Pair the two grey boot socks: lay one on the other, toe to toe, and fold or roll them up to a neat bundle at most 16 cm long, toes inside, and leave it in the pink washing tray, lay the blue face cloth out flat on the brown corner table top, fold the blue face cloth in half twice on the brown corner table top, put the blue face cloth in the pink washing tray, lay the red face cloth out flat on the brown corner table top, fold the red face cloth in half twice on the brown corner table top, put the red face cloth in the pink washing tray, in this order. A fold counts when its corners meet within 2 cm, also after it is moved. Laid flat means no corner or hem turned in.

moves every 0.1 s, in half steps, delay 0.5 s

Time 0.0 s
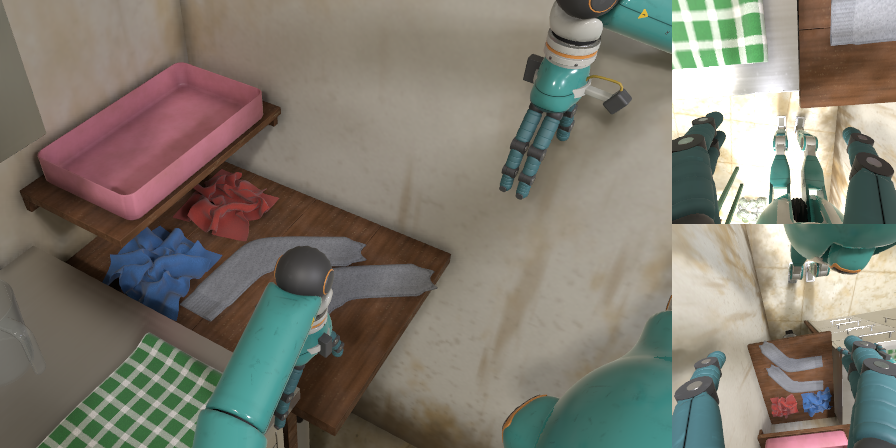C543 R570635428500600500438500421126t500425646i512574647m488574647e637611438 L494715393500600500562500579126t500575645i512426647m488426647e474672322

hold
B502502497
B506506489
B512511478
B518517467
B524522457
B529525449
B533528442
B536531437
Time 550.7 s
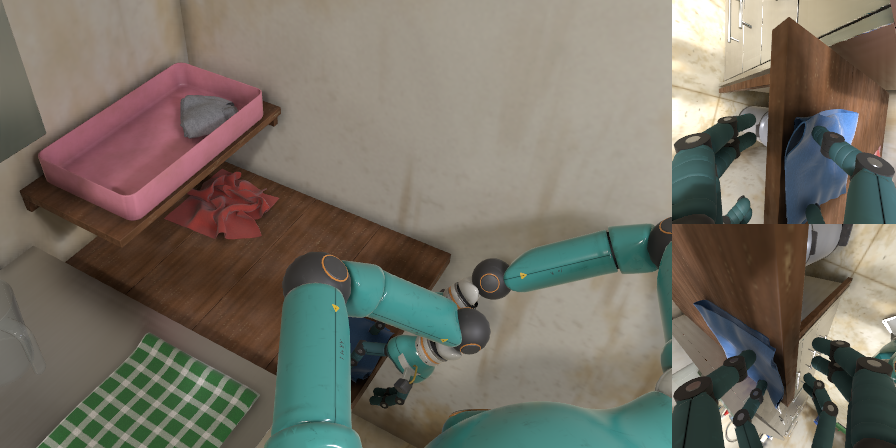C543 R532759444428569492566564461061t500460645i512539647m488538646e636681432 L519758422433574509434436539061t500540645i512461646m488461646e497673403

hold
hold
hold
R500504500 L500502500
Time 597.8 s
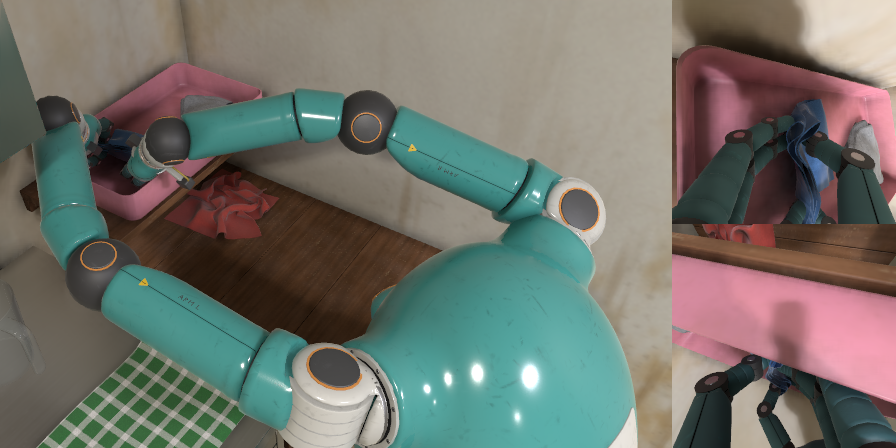C543 R414691492454567559452537420001t500480645i512499645m488498645e515642456 L393691500493575565553447566000t500520645i512503645m488503645e430661396

Rt500498500i500516501m500517501 Lt500502501i500482502m500482502
Rt500494500i500522501m500521500 Lt500505501i500479501m500476501
Rt500493501i500522501m500523501 Li500477501m500478501
Lm500485500
Lt500502500
hold
L500500500498498501500
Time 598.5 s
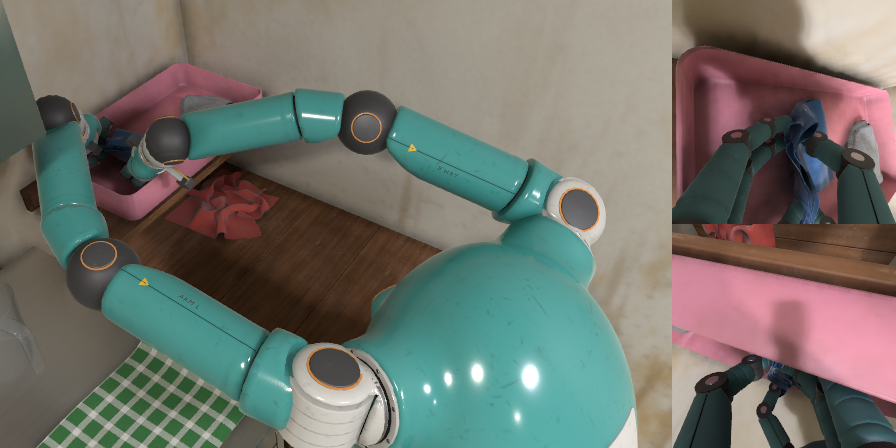C543 R414691492454567559452537420004t500481645i512503645m488502646e515642455 L393691500493575566554447566004t500520644i512498645m488499646e430660396

R499500498 L499498498496496500500
R498500496 L501498497493494499500
R500500496 L500500496491492500500
R499500494498500501500 L500498496491492500500
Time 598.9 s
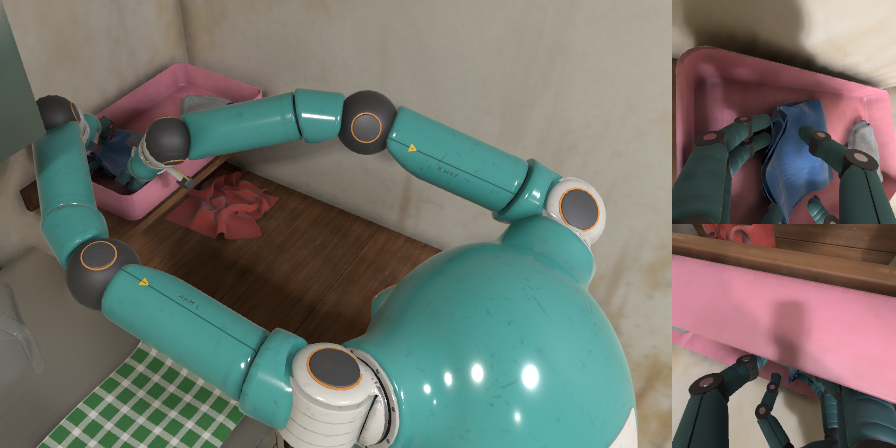C543 R414691492454567559452537420032t500474645i512524646m488523647e515642455 L393691500493575566554447566031t500525645i512477647m488477647e430660396

R497500495 L500498496489492501500
R497500495498500501500 L500498496490492503500
R499500494496500502500 L500500496491492505500
R499500494496500502500 L500498496490494507500
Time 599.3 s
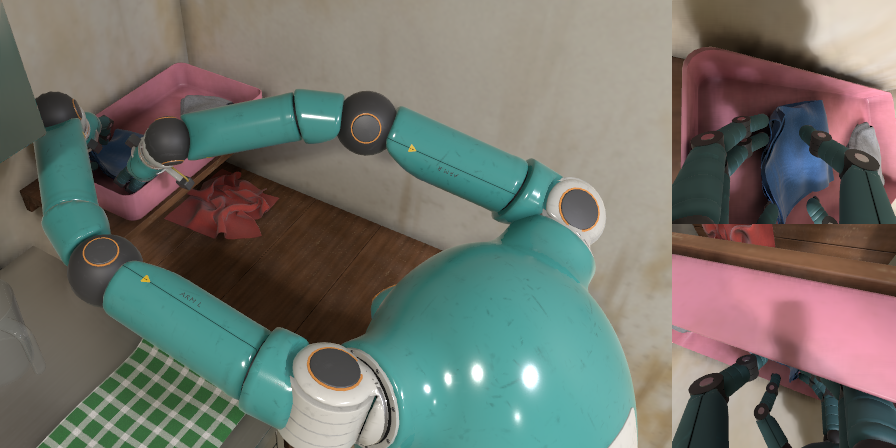C543 R414691492454567559452537420034t500474646i512525646m488525647e515642455 L393691500491578562551450570033t500526645i512475647m488476647e431659397

R498498496496500502500 L499498494490496507500
R498498496496500502500 L499496494490498507500
R498498496496500502500 L498496496491500509500
R497498495495500503500 L498498496491498509500
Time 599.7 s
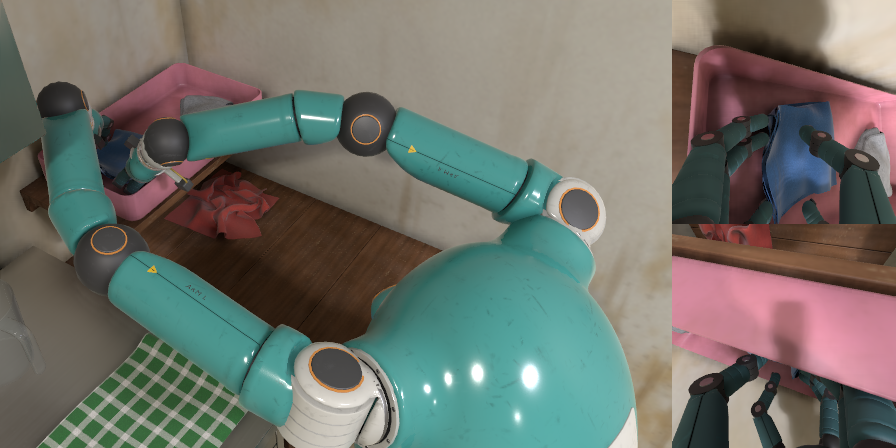C543 R413691491454567558452536420034t500474646i512525646m488525647e514642455 L393691499486581556548456576033t500526645i512475647m488476647e432657399

R497500495 L498500496491498509500
R498500496496500502500 L500498496493500508500
L501498497496500505500
hold
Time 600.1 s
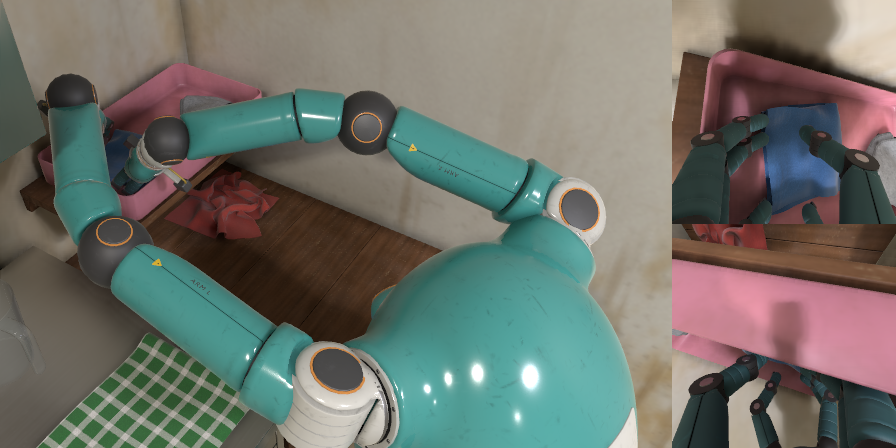C543 R413690489453568556452533419034t500474646i512525646m488525647e515642455 L393690497479585549548465580033t500526645i512475647m488476647e434654401

hold
hold
hold
hold
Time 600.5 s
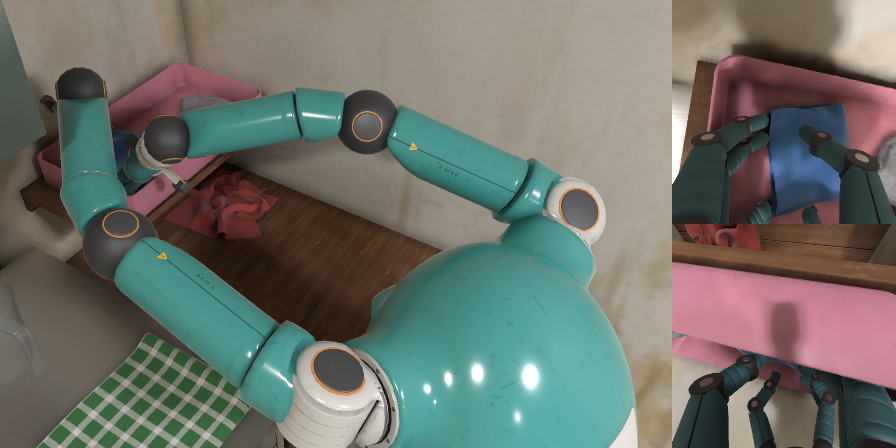C543 R412690489451569554451530418034t500474646i512525646m488525647e515641456 L392690496473586544549473583033t500526645i512475647m488476647e435653402

L501502502
hold
L500502500
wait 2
R507476496494500501500 L507476496498500501500
R514450492487502500500 L514452492495500503500
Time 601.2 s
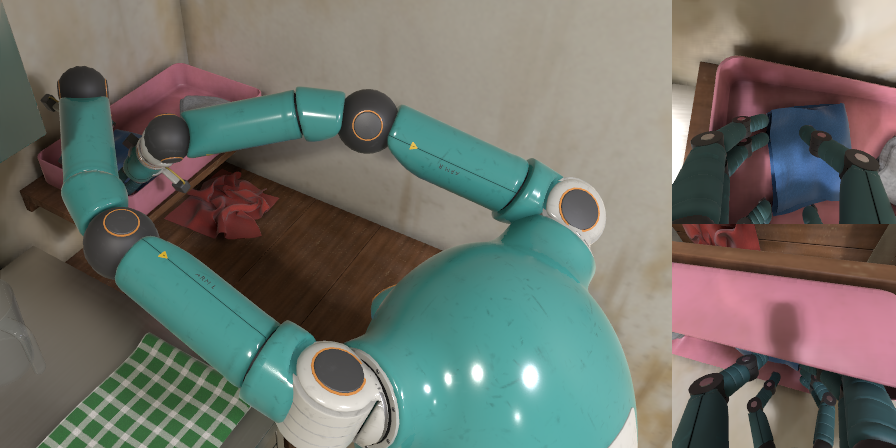C543 R412690489451569554451530418034t500474646i512525646m488525647e515641456 L392690496473586544549473583033t500526645i512475647m488476647e435653402

R524426489482502501500 L526428489
R532422487478502501500 L531424486497502499500
R535436488472500499500 L531438486501508490500
R533462489471500497500 L530464488506512481500
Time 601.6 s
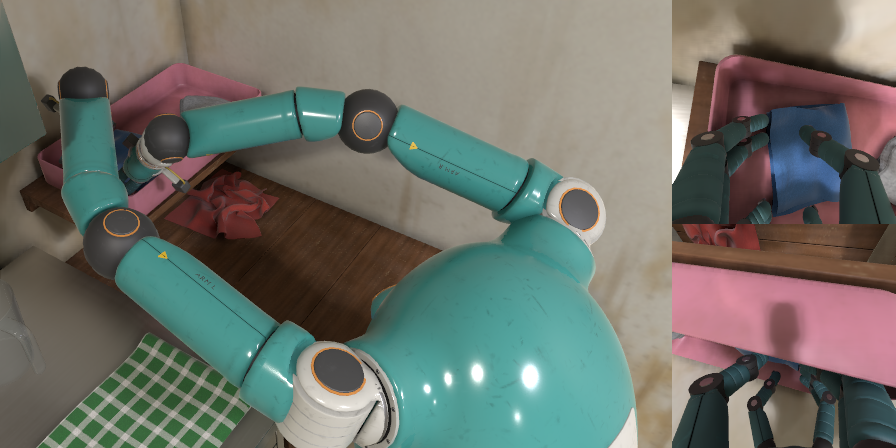C543 R413690488452569553451529418034t500474646i512525646m488525647e515641456 L392690496473586544549473583033t500526645i512475647m488476647e435653402

R528478492473500496500 L525480491508512477500
R524482494476500497500 L521484493507510480500
R520486496480500497500 L518488495505508484500
R516490496486500499500 L513492495505506488500
